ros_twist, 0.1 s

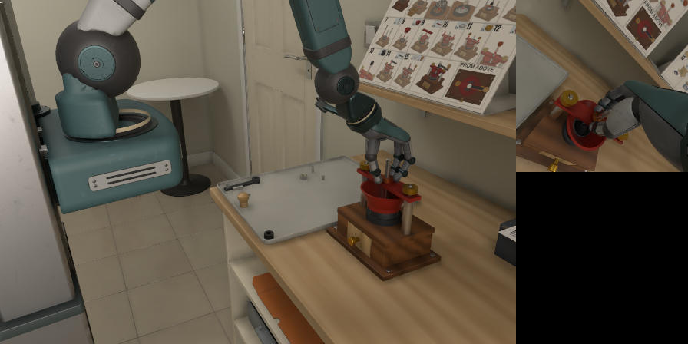R 547 -100 166, 4 -1 -100, 97 -22 4, 20, tips 16 30 125, 24 65 126, 6 65 124. Base. Camera -37 -667 525, 42 81 -40, 88 -48 -4

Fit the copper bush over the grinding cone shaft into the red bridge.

twist: {linear: {x: 0.000, y: 0.000, z: 0.000}, angular: {x: 0.00, y: 0.00, z: 0.00}}
gripper: {position: 0.026}
thumb: {thumb_x: -0.004, thumb_y: -0.022, thumb_z: -0.002}
index: {index_x: 0.001, index_y: 0.028, index_z: 0.001}
middle: {middle_x: 0.000, middle_y: 0.025, middle_z: -0.001}
cmd_vel: {linear: {x: 0.000, y: 0.000}, angular: {z: 0.00}}
